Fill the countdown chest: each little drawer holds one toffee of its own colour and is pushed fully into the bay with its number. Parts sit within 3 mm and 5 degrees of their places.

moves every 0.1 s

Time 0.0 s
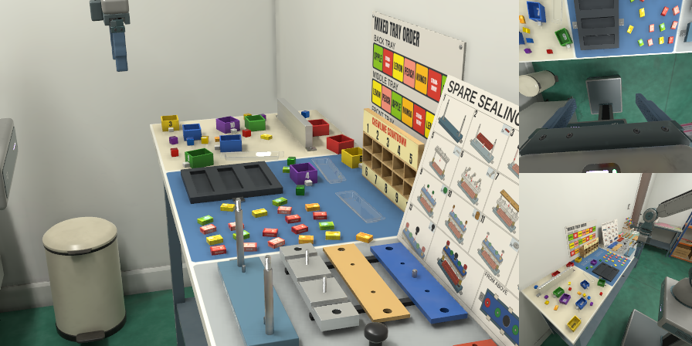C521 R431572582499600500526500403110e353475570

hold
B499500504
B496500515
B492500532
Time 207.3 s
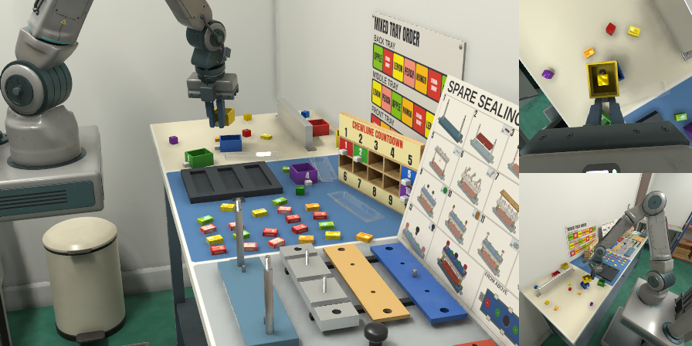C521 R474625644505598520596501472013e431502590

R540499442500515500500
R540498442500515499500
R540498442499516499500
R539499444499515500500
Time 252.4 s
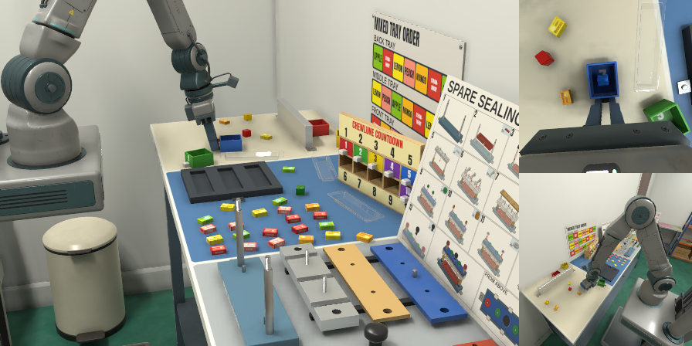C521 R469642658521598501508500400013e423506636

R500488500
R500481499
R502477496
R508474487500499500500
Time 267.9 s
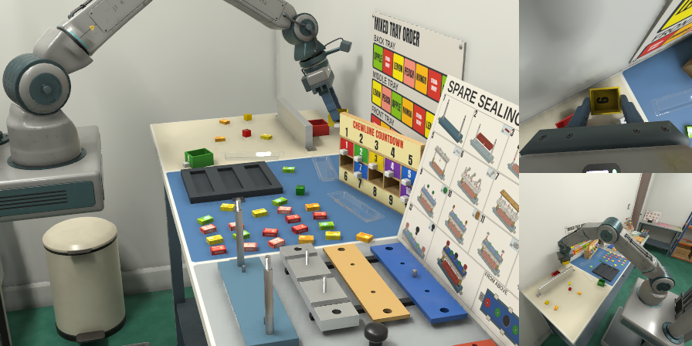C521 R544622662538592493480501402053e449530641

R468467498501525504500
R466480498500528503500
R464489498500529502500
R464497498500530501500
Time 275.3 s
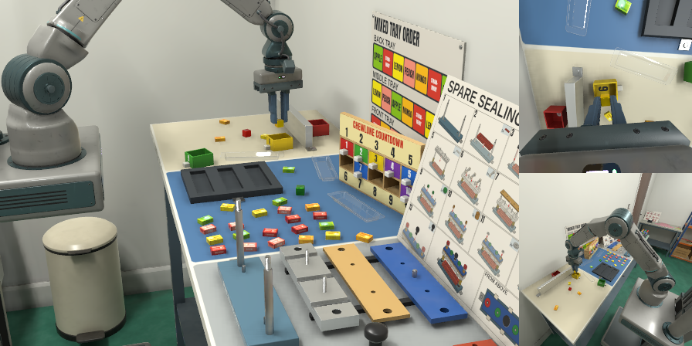C521 R509627659500600500407500463017e438520642

hold
R500500500
hold
hold
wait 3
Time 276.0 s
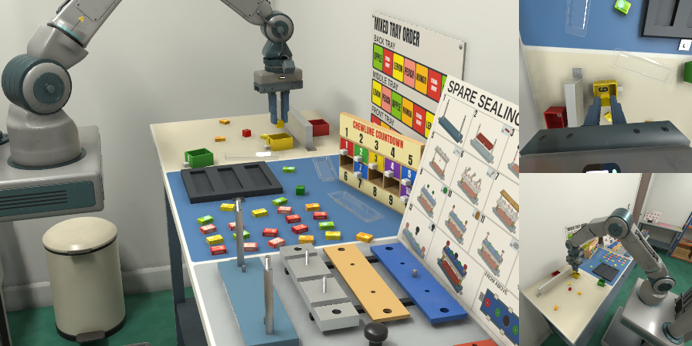C521 R509627659500600500407500463017e438520642

R500509500
R500519501
R500526500
R500525500
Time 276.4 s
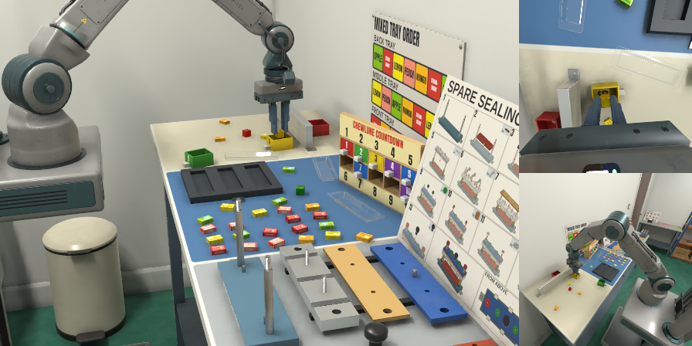C521 R509635659500600500407500463017e440523643

R500520500
R500513500
R500506500
R500502499500500500510
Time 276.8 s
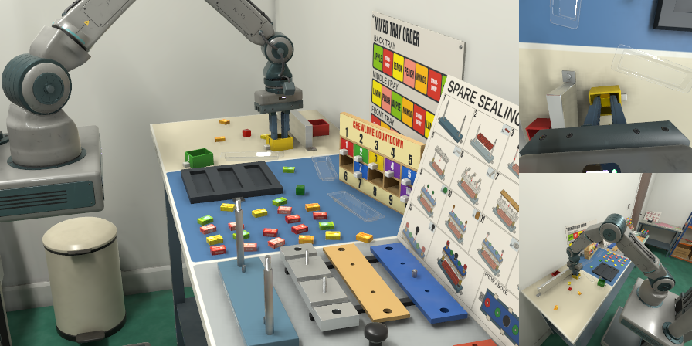C521 R509639659500600500407500464018e442525644

R500500500500499500505
hold
hold
hold
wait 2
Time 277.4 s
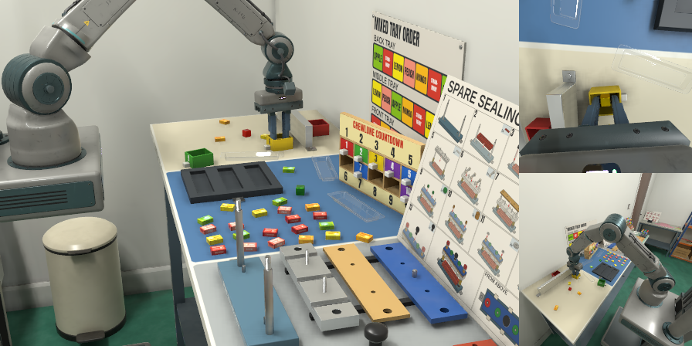C521 R509639659500600500407500463022e442525644

R499490500500498500500
R498481499500494499500
R496482498501484498500
R494490497501475497500
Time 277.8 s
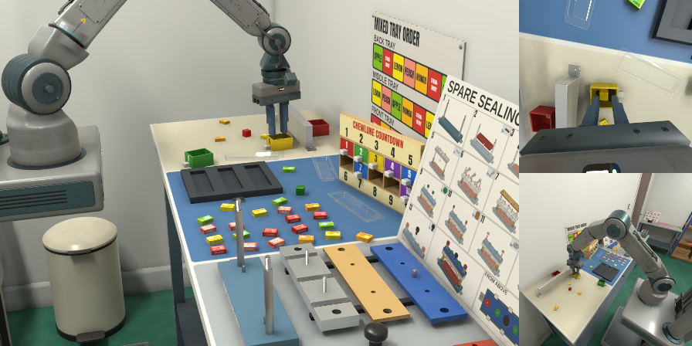C521 R508634659502600501414502449022e440521642

R492496497500468496500
R491498497500465495517
R491498497499464495500
R492499496499464495517
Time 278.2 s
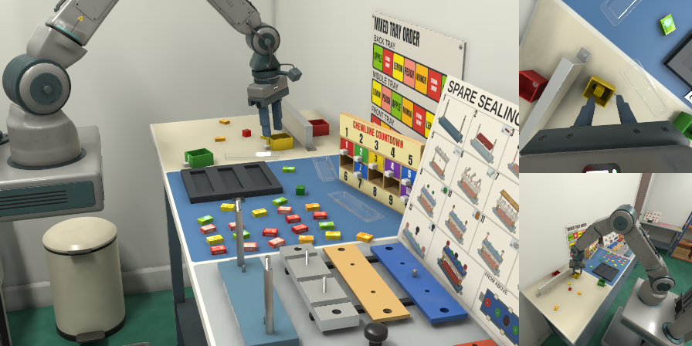C521 R504633657508600503449507414045e438516636

R491499497498464494500
R491498496498465494506
R490498497497465494500
R491498497496465494504
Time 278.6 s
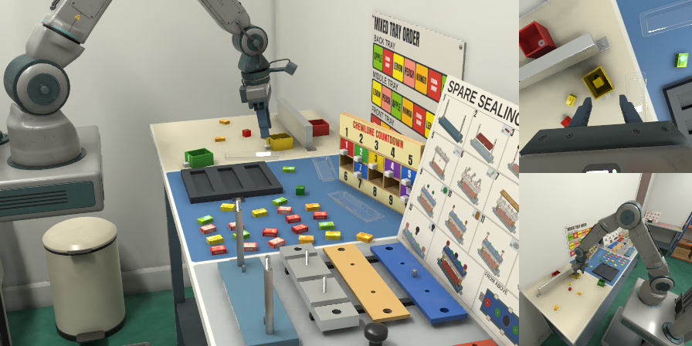C521 R501632656515599506498506400055e436512629

R492499497496468494500
R494499497497473495500
R495500498498480497500
R496499499498487498500
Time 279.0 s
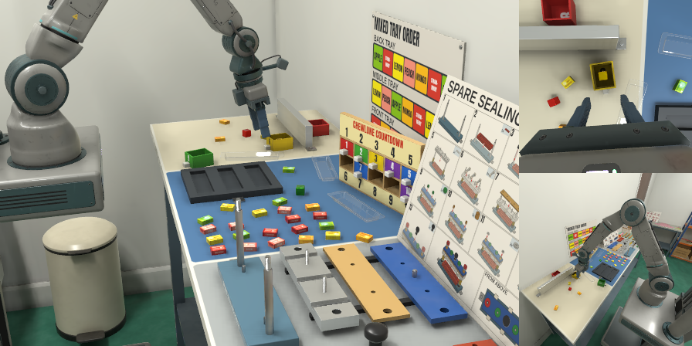C521 R498632655518598508534501406055e435509624

R498500500499493498500
hold
R500500499
hold
hold
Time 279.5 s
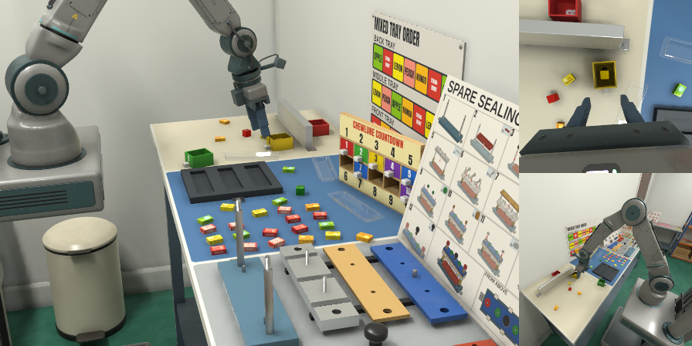C521 R498632655520598508537500407055e435508624

hold
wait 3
R503513500500500501470
R505526500
R506529500
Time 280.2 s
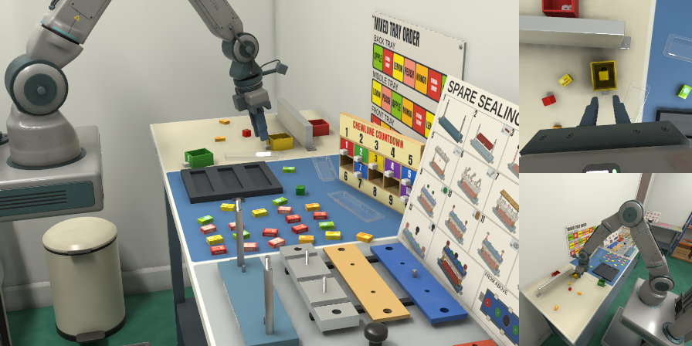C521 R499637655519598508537501407025e438511625

R504520501
R502510501500500499500
hold
hold
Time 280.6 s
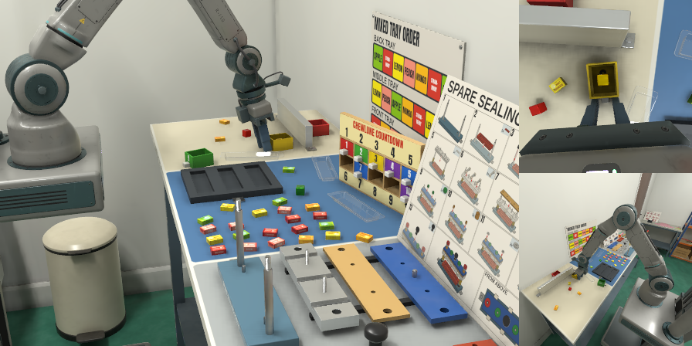C521 R500643655519598508537500407025e442515627

R500500500500501500495
R500500500
hold
hold
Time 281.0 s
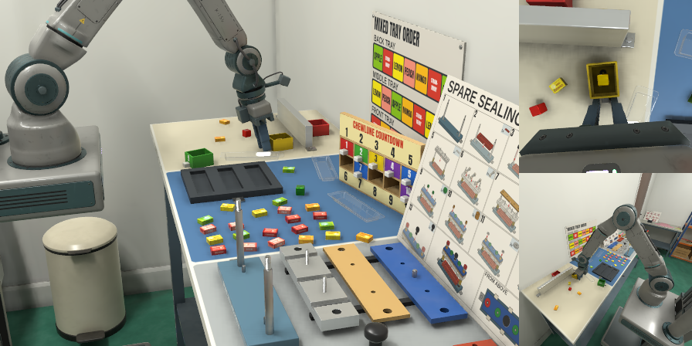C521 R500643655519598508536500407020e441515627

R500500499500500500497
hold
R500500500500500500496
hold
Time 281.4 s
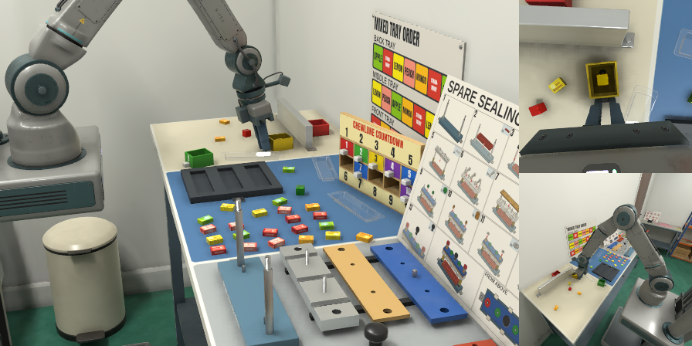C521 R500643655519598508536500407014e441515627

R500500500500500500493
hold
hold
hold
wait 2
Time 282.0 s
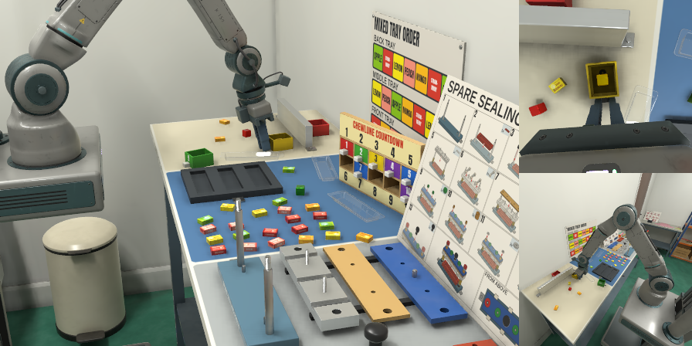C521 R500643655519598508536500407013e441515627

R500491500
R500483499
R501475495
R503472488500499500500
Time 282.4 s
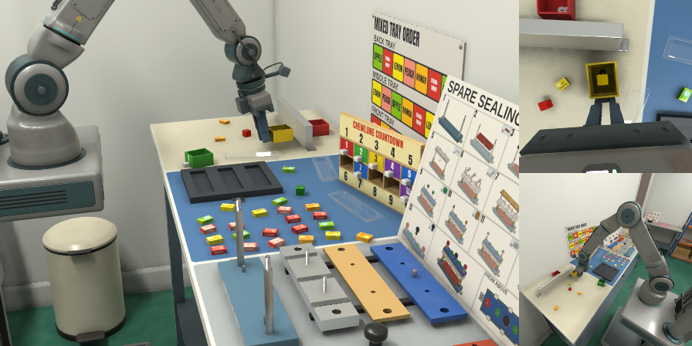C521 R500635654519598508536500407013e438512625

R507472473500498500500
R511475458500498500500
R514481446500498500500
R516488440500498500500
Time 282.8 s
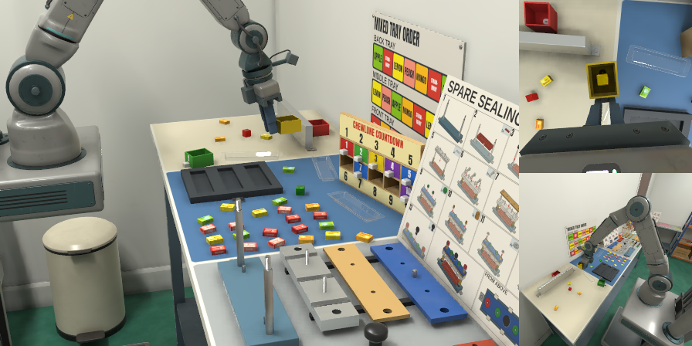C521 R505626636519598508539500408013e435506613

R516493439500497500500
R516496440500497500500
R515497441500498500500
R514498443500498500500
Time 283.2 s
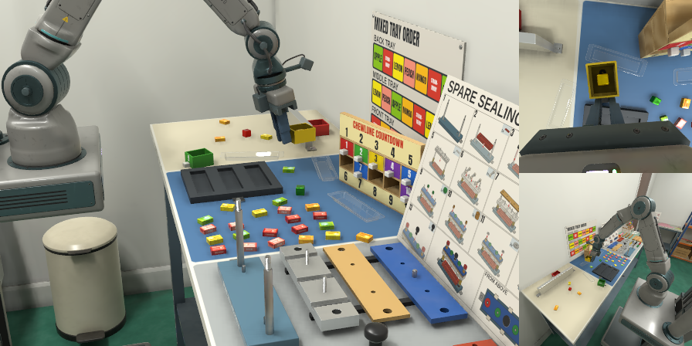C521 R512624612519598509543501409013e438506598

R514497444500498499500
R514498445500498499500
R513498448500498500500
R513498453500498500500
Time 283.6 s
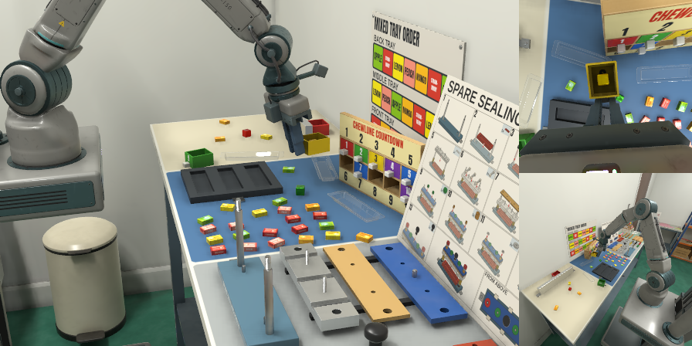C521 R518623590519598510546501411013e440509586

R514500462500498500500
R515501473
R516504487
R515504497
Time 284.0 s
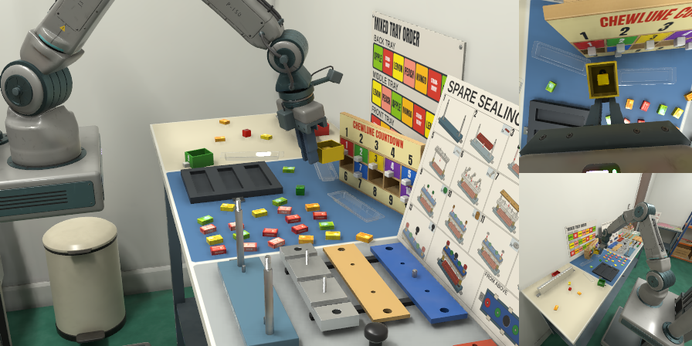C521 R525624580519598511547501412013e443513579

R509504502
hold
R500500500500499499500
hold
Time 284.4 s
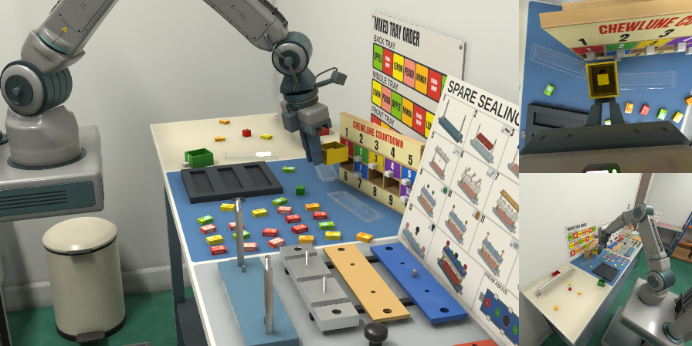C521 R526625581519598511548500412013e445515579

R500499500500500500500
hold
hold
hold
hold
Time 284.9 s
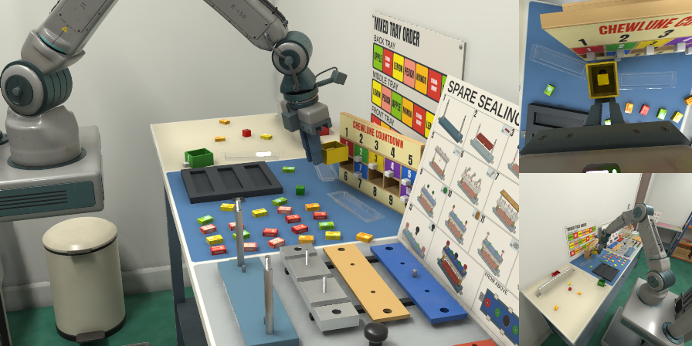C521 R526625581519598511547501412013e445515579

R499509504
R499518509
R499523512
R501520512
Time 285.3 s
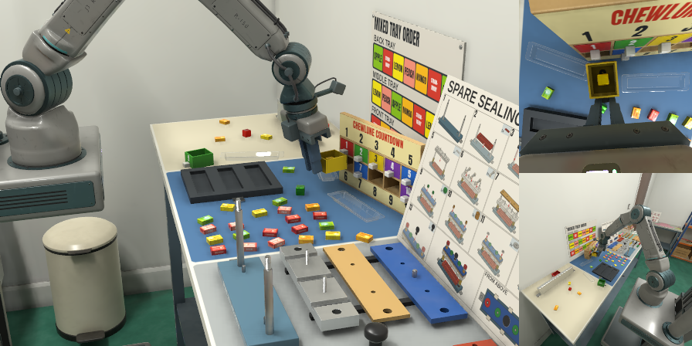C521 R526630584519598511547501412013e447517580

R505513510
R509506508
R507501505
hold
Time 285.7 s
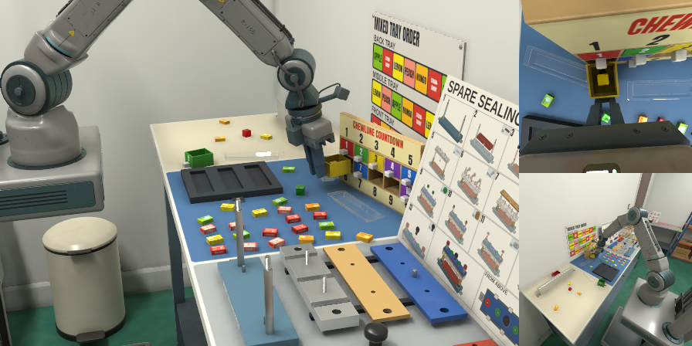C521 R529634587519598511547501412013e451519582

hold
hold
hold
R501500500
R503500500
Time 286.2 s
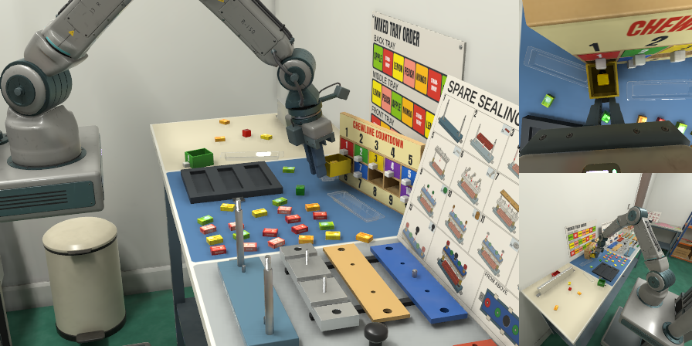C521 R529634587519598511547501412013e451519582

R504500501
R504499502
R504499503
R505500502
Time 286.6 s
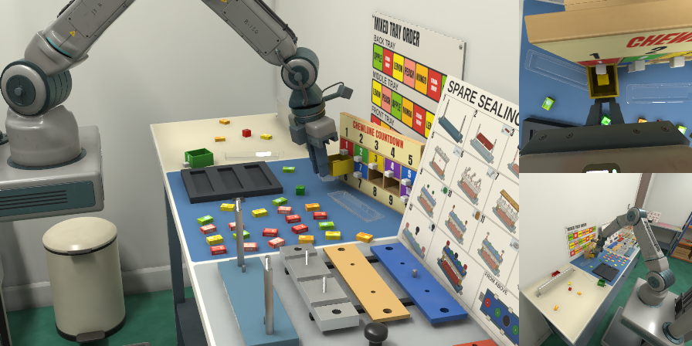C521 R531634588519598511547500412013e452520582

R504500502
hold
R500500500
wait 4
R504500502
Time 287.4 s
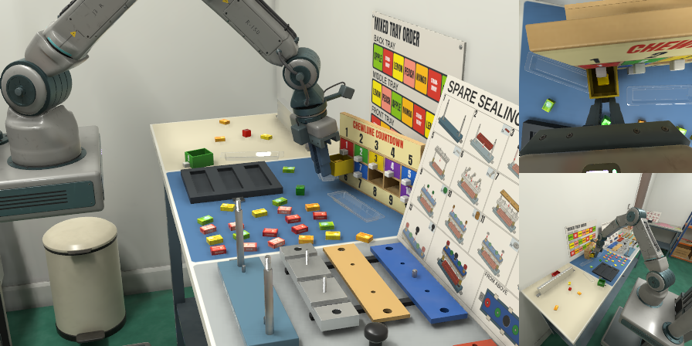C521 R531634589519598511547501412013e452521583

R508500504
R510500505
R510500505
R509500504
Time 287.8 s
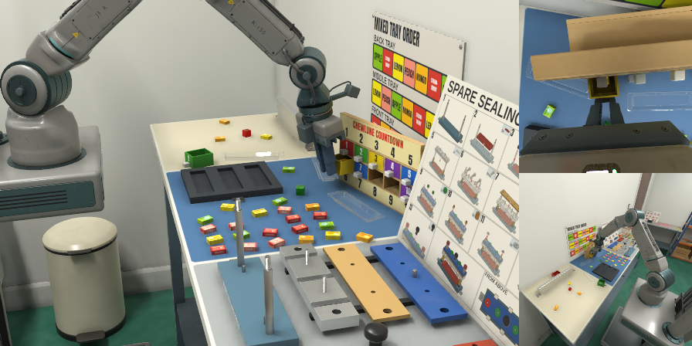C521 R535634590519598511547501412013e454523584

R507500503
R505500502
R503500501500501500510
R502500501500501500509
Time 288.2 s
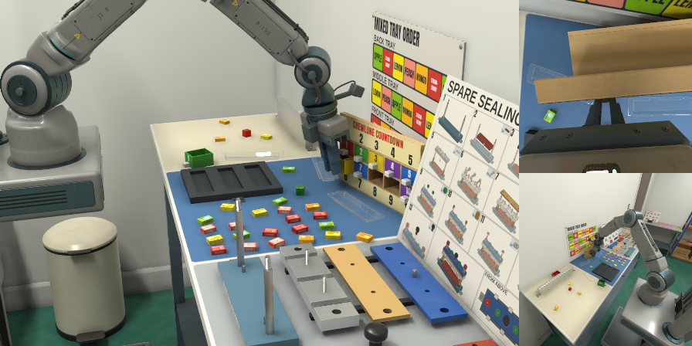C521 R537634591519598511547501412023e455524585

hold
hold
hold
R498500499502499495500
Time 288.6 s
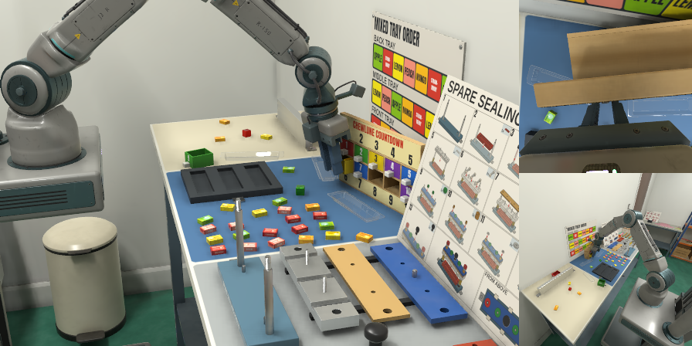C521 R537634592519598511547501412022e456524585

R497500499505499490500
R498500499507500487500
R500501500507500487500
R502501501504500491500
